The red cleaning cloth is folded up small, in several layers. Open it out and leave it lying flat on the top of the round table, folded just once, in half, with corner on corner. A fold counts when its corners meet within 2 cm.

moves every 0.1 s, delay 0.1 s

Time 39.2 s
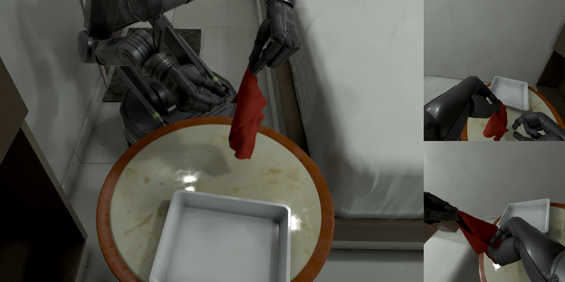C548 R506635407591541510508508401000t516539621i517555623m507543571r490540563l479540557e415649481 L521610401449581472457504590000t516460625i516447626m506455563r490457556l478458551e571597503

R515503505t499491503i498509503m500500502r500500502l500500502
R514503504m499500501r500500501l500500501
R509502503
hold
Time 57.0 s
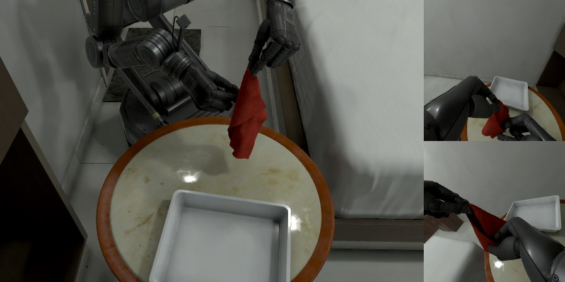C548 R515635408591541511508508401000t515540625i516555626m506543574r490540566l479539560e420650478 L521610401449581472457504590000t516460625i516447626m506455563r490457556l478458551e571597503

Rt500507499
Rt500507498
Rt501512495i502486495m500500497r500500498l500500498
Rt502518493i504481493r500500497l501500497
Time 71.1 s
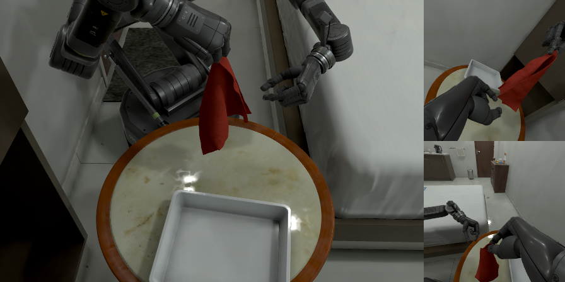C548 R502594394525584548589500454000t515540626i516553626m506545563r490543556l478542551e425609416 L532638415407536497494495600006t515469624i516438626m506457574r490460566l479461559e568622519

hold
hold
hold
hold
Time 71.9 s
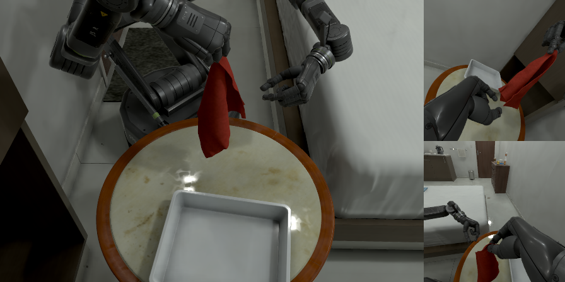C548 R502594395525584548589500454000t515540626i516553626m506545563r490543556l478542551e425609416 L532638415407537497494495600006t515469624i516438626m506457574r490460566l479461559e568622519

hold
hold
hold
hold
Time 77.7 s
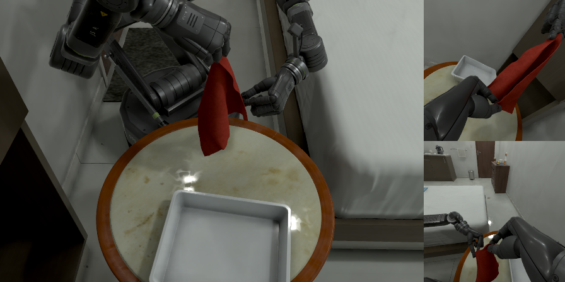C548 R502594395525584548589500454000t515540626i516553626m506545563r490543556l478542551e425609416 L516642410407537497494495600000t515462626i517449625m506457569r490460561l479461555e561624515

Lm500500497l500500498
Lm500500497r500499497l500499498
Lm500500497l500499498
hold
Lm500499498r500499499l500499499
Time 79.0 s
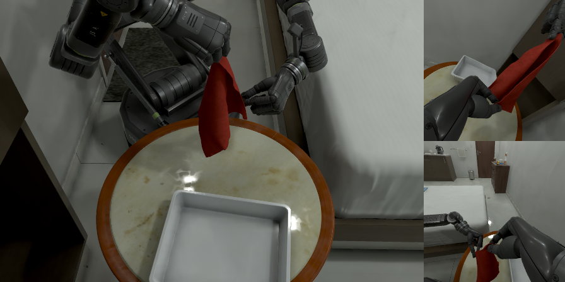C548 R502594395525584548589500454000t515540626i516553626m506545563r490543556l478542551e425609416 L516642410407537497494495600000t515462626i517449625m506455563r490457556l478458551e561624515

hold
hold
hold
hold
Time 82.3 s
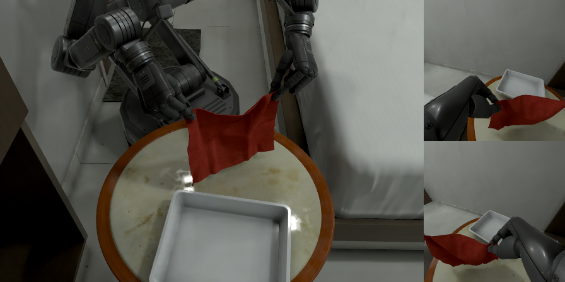C548 R487629387560580505509500400000t514540625i517553626m506545563r490543556l478542551e407637451 L535629402449580468447500585000t515462626i517449625m506455563r490457556l478459551e575604512

hold
hold
hold
hold
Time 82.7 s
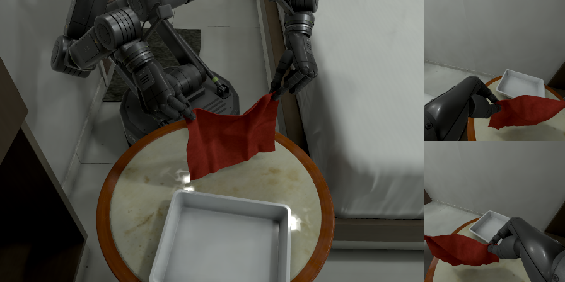C548 R487629387560580505509500400000t514540625i517553626m506545563r490543556l478542551e407637451 L535629402449580468447500585000t515462626i517449625m506455563r490457556l478459551e575604512

hold
hold
hold
hold
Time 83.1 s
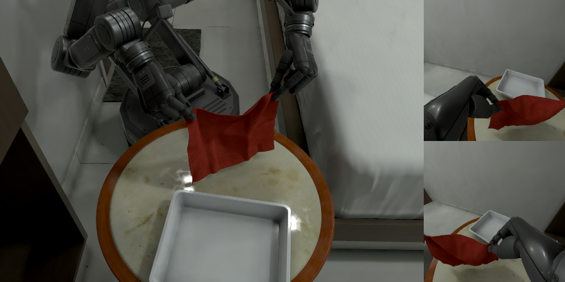C548 R487629387560580505509500400000t514540625i517553626m506545563r490543556l478542551e407637451 L535629402449580468447500585000t515462626i517449625m506455563r490457556l478459551e575604512

hold
hold
hold
hold
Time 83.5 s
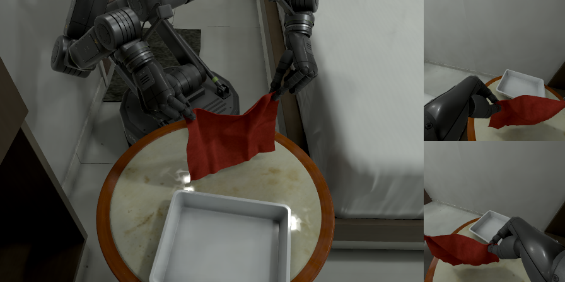C548 R487629387560580505509500400000t514540625i517553626m506545563r490543556l478542551e407637451 L535629402449580468447500585000t515462626i517449625m506455563r490457556l478459551e575604512

hold
hold
hold
hold
R496506510 L498506511e505504507
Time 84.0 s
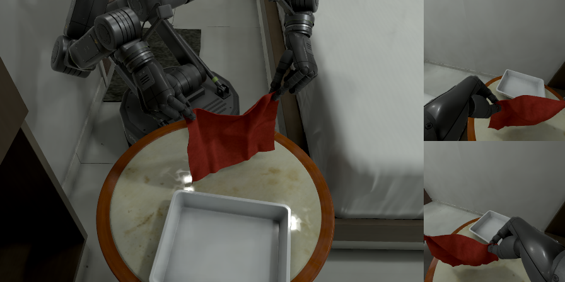C548 R487629387560580505509500400000t514540625i517553626m506545563r490543556l478542551e407637451 L535629402449580468447500585000t515462626i517449625m506455563r490457556l478459551e575604512

R493514519 L496515520e508510514
R491520524 L495520525
R492519523 L494519524
R492520521501499500500 L494520522500501501500
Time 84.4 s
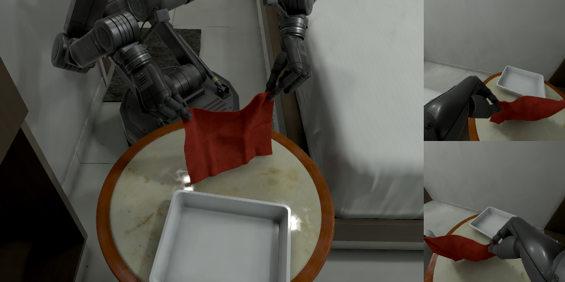C548 R484635394560580505509500400000t514540625i517553626m506545563r490543556l478542551e404639459 L534635409449580468447500585000t515462626i517449625m506455563r490457556l478459551e578608517

R493522520 L495522520501501501500
R494523519 L495522519501501501500
R494523518501500500500 L495523518501501500500
R494523518501499500500 L495523518501501500500
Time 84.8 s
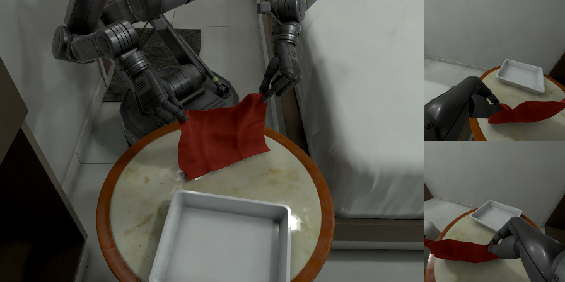C548 R481644402560580507510501401000t514540625i517553626m506545563r490543556l478542551e400641472 L531644417448579469448498585000t515462626i517449625m506455563r490457556l478459551e578614524

R494523517501499500500 L496523518
R494523517 L495523518501501501500e500511515
R494521517501499500500 L496522518e500509514
R496513512 L498513511
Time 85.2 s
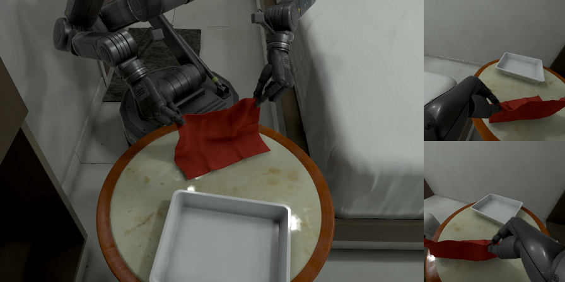C548 R479654409560580509511502401000t514540625i517553626m506545563r490543556l478542551e398641484 L529654425447580471449497586000t515462626i517449625m506455563r490457556l478459551e578620530

L499504505
hold
hold
hold
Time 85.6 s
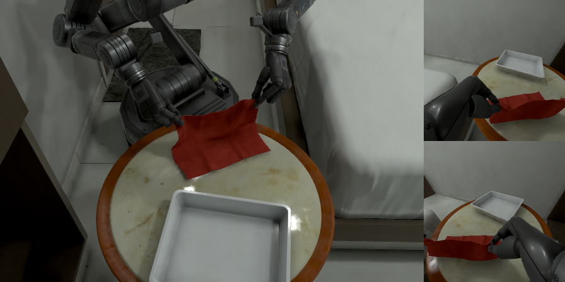C548 R478657411560579510512503401000t514540625i517553626m506545563r490543556l478542551e396641488 L529657426447580471449497586000t515462626i517449625m506455563r490457556l478459551e578621533

hold
hold
L500498500
hold
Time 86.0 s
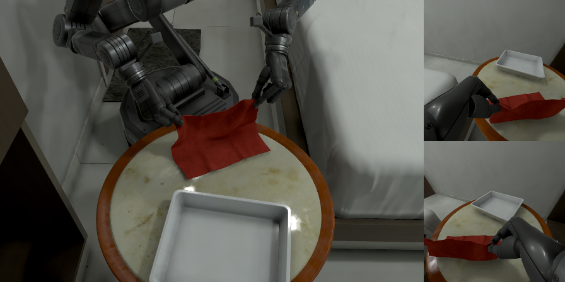C548 R478657411560579510512503401000t514540625i517553626m506545563r490543556l478542551e396641488 L529657426447580471449497586000t515462626i517449625m506455563r490457556l478459551e578621532

hold
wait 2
R503509494503496502500 L500508500504499501500
R506518486507492504500 L501517498508497502500
R507522482509489505500 L502522495510496503500
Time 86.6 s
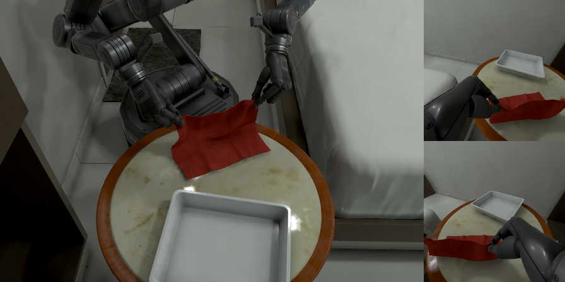C548 R479658410559580512514504401000t514540625i517553626m506545563r490543556l478542551e396640486 L529658426447580473449495586000t515462626i517449625m506455563r490457556l478459551e578621532

R507521482510489505500 L503522493510497503500
R506519483510492504500 L504520491510499504500
R506518484510495503500 L506519489510502505500
R506518485511497503500 L507517487510503506500
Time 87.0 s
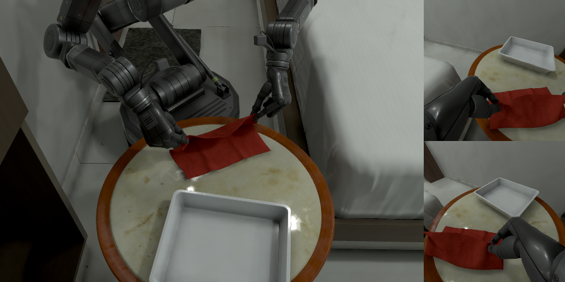C548 R481668403551580531527520406000t515540625i517553626m506545563r490543556l478542551e397638468 L530668424443581483446480582000t515462626i517449625m506455563r490457556l478459551e574621526

R506517485511497504500 L507516486509503506500
R505514486510498504500 L507515487508502505500
R505513488508498503500 L506514489507502504500
R504513490507498502500 L506513490507502504500
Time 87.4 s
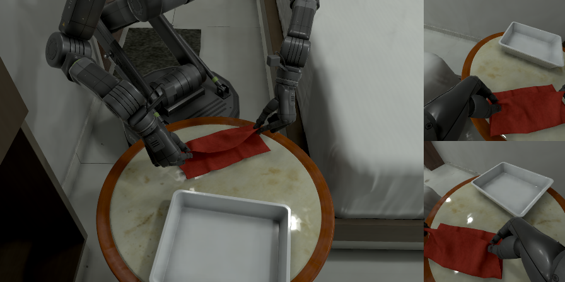C548 R483675397545577546530536411000t514540626i517553626m506545563r490543556l478542551e403637456 L533675418436577496452465580000t515462626i517449625m506455563r490457556l478459551e569619517

R504512492506498502500 L505511491506502503500
R502506495504499501500 L503507495504501502500
R501501499
hold
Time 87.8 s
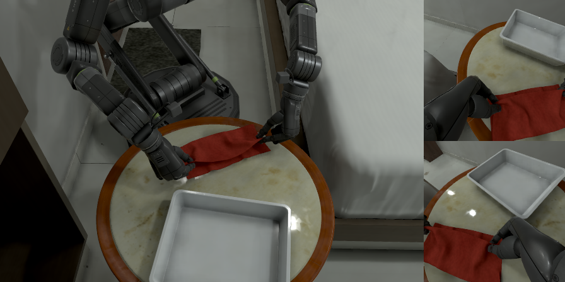C548 R485680393542573554531544416000t514540626i517553626m506545563r490543556l478542551e408637450 L534680415432574504456455578000t515462626i517449625m506455563r490457556l478459551e563617510

hold
hold
hold
R501501499496500499500 L500501499e500496496
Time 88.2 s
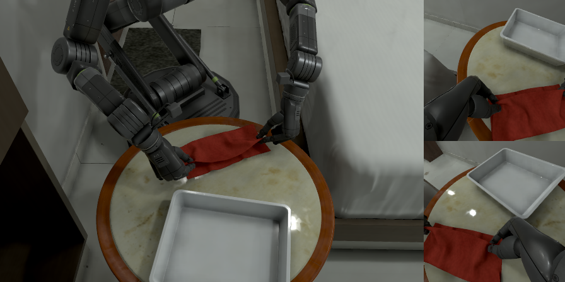C548 R485680394542573554531544416000t514540626i517553626m506545563r490543556l478542551e408637450 L534680415433574504456455578000t515462626i517449625m506455563r490457556l478459551e563617510

R501504498493500498500 L501504498e498495494
R501505498492500497500 L502505497e495495493
R501504498492500496500 L502505497e493496493
R500505498492500496500 L503506497e493496493
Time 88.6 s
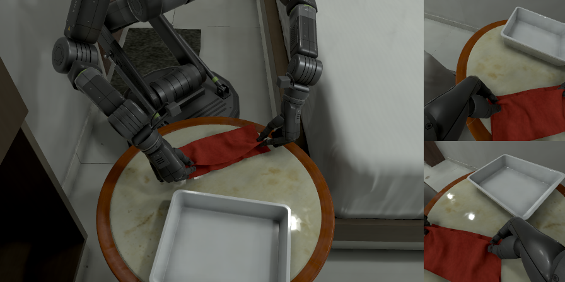C548 R485682392545576547532536412000t514540626i517553626m506545563r490543556l478542551e407638453 L535682413432574504456455578000t515462626i517449625m506455563r490457556l478459551e562616508

R500505498492501496500 L502505497i503517493e493497493
R501502498t502511495i502490496m500499502r500499502l500499501 L502502498t501487495i501510496m500500502r500501502l500501501e495496494
R501499499498500499500t501497498i500504499m500499506r500499504l501499503 L501498499t501501498i500494500m500501506r500502506l501502506e498495496
R501497499t500488499i498514500m500497509r500498508l501498507 L501496499t501510498i499484500m500503509r500503507l501502505e500495497
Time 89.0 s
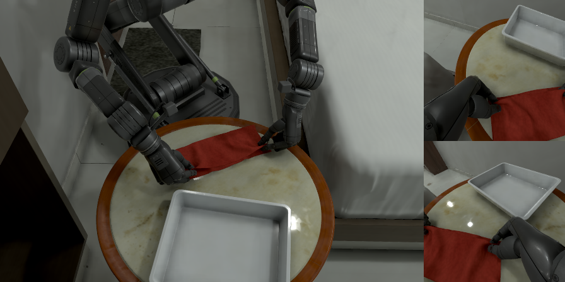C548 R486684391548578540533526410000t515539625i517553626m506544565r490542558l478541552e407640457 L536684412432574504456455578000t514462625i517448625m506456565r490459558l478460553e560613505

R500496499t500487499i498516499m500499508r500499505l501498506 Lt501512499i499483500m500501508r500501507e500496497
R500496499t500489500m500499504 L501497500t500511500i498487500m500501504l500500502
R500496499t500495500i499505500m500500502r500500502l500499502 L501497500t500505500m500500502r500499503
R500497500m500501502l500500502 L501497500m500499502r500500502l500500502
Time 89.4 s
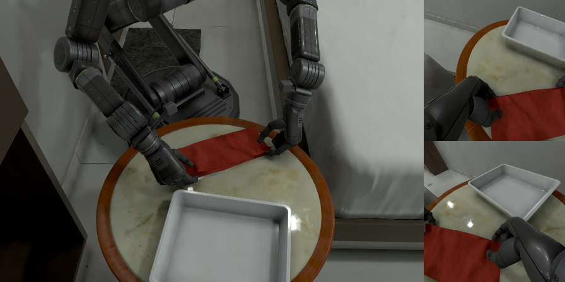C548 R486683390548578541534526410014t515526624i515568625m507542573r490541563l479539558e407640456 L536683411433574504456455578013t515474624i515434625m506457573r490460565l479461557e560612504

R501497499i500499500r500500502 L501497500l500500502
R501496499r500500502 L501497499i500498500
Rt500501500i500499500r500499501 L501497499l500500501
R500497500r500499501 L500497500
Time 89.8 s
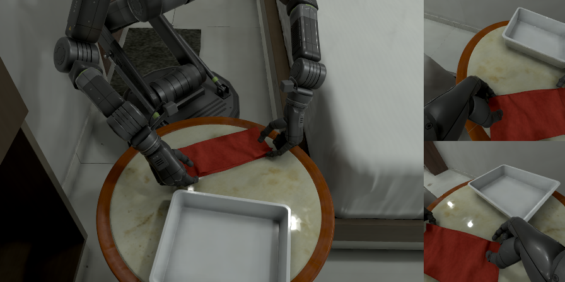C548 R486683390548578541534526410015t515526624i515568625m507543574r490541565l479539560e407640455 L536683411433574504456455578015t515474624i515432625m507456574r490460566l478461559e560612504

Li500501500
hold
hold
R500490502 L501496499498500499500
R499482503 L503495497496500498500
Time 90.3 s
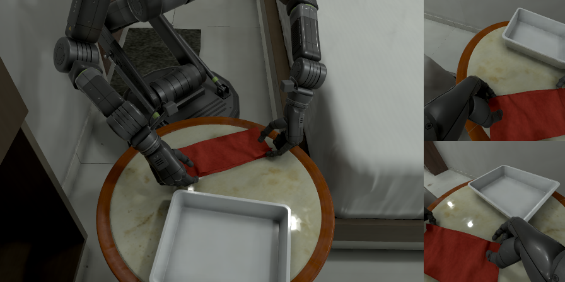C548 R486682389548578541534527410014t515527624i515568625m507543574r490540566l479539560e407639455 L536682411433574504456455578015t515474624i515432625m507456574r490460566l478461559e560612504

R498477502 L505494495494500497500
R497478502 L505494495492500497500
R495479501 L505493496492500497500
R492481500 L508491498492500497500
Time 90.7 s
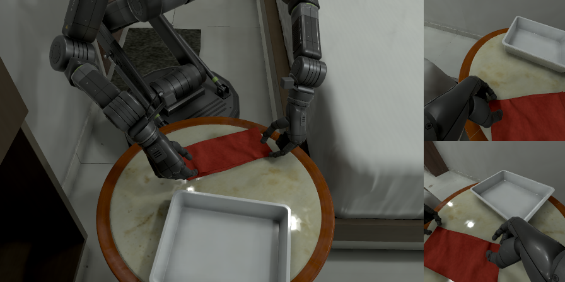C548 R485675390548578540533526409014t515527624i515568625m507543574r490540566l479539560e405638454 L538681408435576498454463581015t515474624i515432625m507456574r490460566l478461559e562612505

R490481498 L510485500493500497500
R490481498 L512481502494500497500
R489482498 L513476506494500498500
R488482499 L514474511494500498500e526490518
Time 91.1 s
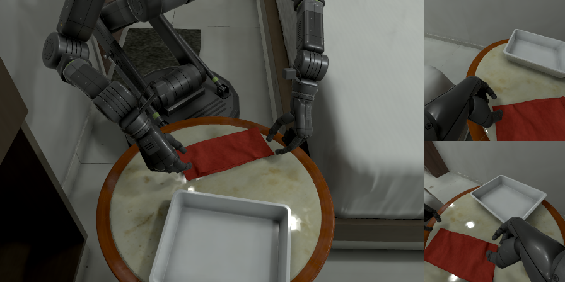C548 R482667389548578540533526409014t515527624i515568625m507543574r490540566l479539560e402635453 L542676407439579491453473584015t515474624i515432625m507456574r490460566l478461559e568611509

R486481498 L516471517495500498500
R485481498 L517469521495500498500
R483481499 L518469526496500499500
R483481499 L518468527496500499500
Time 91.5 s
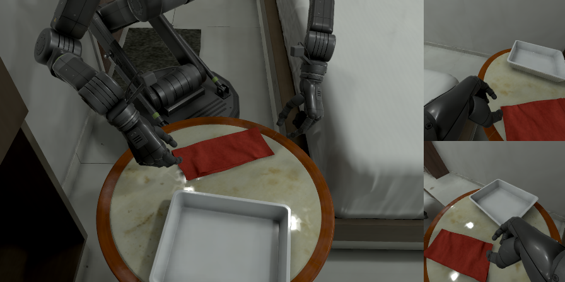C548 R476660388548578540533526409014t515527624i515568625m507543574r490540566l479539560e397632452 L549665413441580485452481586015t515474624i515432625m507456574r490460566l478461559e579607518

R483480498 L518467529495500498500
R484482499 L517470528496500499500
R490488500 L511481518498501500500e514490518
L504492507499501500500
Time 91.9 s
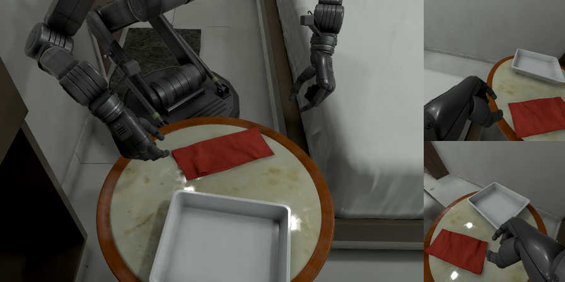C548 R469653387548578540533526409014t515527624i515568625m507543574r490540566l479539560e393629452 L556652424443580479451488586015t515474624i515432625m507456574r490460566l478461559e590603532

hold
R500498500
hold
R500498501
